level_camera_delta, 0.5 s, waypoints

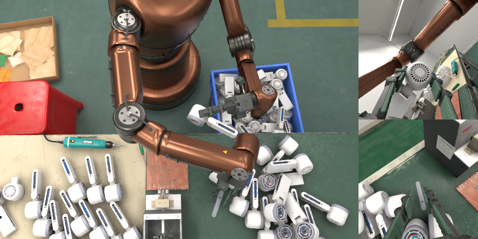R 139 1212 87, -19 86 -48, -93 0 37, 27. L 66 1101 362, -90 -27 -33, -36 90 23, 59. Camera 1293, -1 96 30, 100 1 0

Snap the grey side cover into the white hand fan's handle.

R498523492500500500500 L505497504495502500491
